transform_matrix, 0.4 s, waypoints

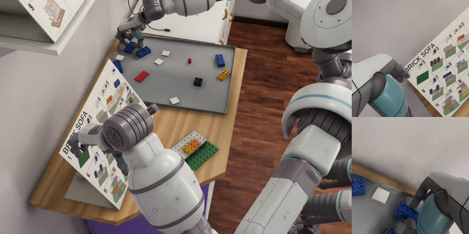R 994 -118 19, 0 0 -100, 100 8 0, 14, tips 24 33 133, 26 79 136, 9 55 92. L 578 605 303, 0 0 -100, -100 0 0, 119, tips 21 14 152, 30 -130 154, 6 -130 154. Base. Camera 107 1064 1183, 32 -58 -75, -87 -49 1
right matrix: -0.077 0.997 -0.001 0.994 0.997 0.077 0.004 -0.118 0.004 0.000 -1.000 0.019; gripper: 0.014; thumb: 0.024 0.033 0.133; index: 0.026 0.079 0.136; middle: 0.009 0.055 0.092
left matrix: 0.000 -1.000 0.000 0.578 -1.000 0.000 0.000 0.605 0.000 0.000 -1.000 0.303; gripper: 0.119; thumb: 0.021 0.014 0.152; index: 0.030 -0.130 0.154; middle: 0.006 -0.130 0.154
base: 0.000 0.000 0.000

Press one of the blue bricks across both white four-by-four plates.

right matrix: -0.078 0.997 -0.001 0.994 0.997 0.078 0.003 -0.118 0.004 -0.001 -1.000 0.030; gripper: 0.000; thumb: 0.026 0.044 0.130; index: 0.028 0.067 0.131; middle: 0.009 0.055 0.086
left matrix: 0.000 -1.000 0.000 0.579 -1.000 0.000 -0.001 0.605 0.001 0.000 -1.000 0.302
